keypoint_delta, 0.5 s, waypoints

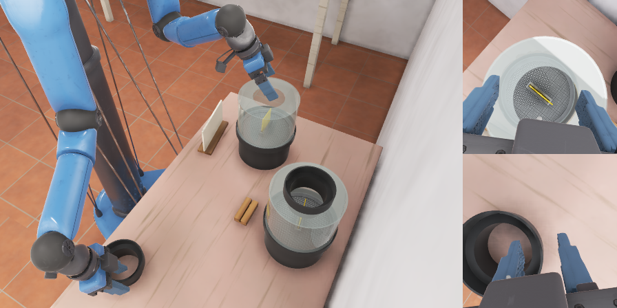R -268 848 307, 33 94 10, 28 0 -96, 42. L 108 650 791, 50 87 1, 1 0 -100, 94. Base. Camera 1728, 0 77 63, 100 0 0

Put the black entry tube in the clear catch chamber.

R498516503505500482495500514 L470490601500499498500501498 B500500500
